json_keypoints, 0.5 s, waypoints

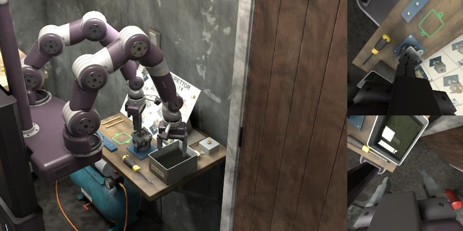R 372 -271 184, 1 0 -100, 70 -71 0, 79. L 404 -3 137, 0 0 -100, 81 58 0, 6. Base. Camera -500 -1341 1255, 53 64 -55, 77 -63 0
{"right": {"points": [371.4, -271.3, 303.6, 337.2, -236.0, 183.4, 407.3, -306.7, 183.8]}, "left": {"points": [403.4, -3.0, 256.7, 414.3, 4.7, 136.7, 393.5, -10.2, 136.6]}, "base": [0.0, 0.0, 0.000]}

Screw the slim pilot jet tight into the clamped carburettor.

{"right": {"points": [371.5, -271.3, 303.5, 337.3, -236.1, 183.3, 407.4, -306.8, 183.8]}, "left": {"points": [403.8, 0.3, 245.0, 412.6, 6.4, 125.1, 396.2, -5.4, 125.0]}, "base": [0.0, 0.1, 0.000]}
